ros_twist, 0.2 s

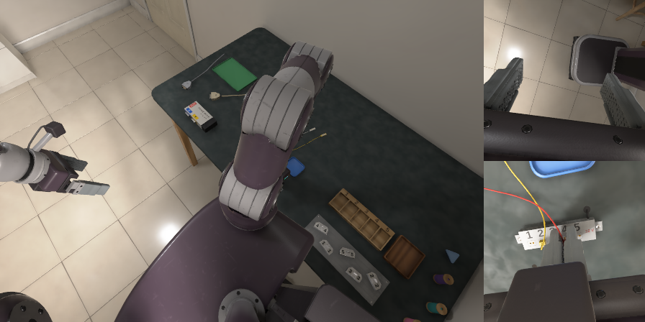R 86 -399 38, -2 -12 -99, -98 19 0, 7. L 422 -6 313, -9 -35 -93, -100 6 7, 94. Camera -21 -52 865, 27 -36 -90, -80 -60 0

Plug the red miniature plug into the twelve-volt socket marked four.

right_twist: {linear: {x: 0.000, y: 0.001, z: -0.014}, angular: {x: 0.00, y: 0.00, z: 0.00}}
right_gripper: {position: 0.000}
left_twist: {linear: {x: 0.000, y: 0.000, z: 0.000}, angular: {x: 0.00, y: 0.00, z: 0.00}}
left_gripper: {position: 0.094}
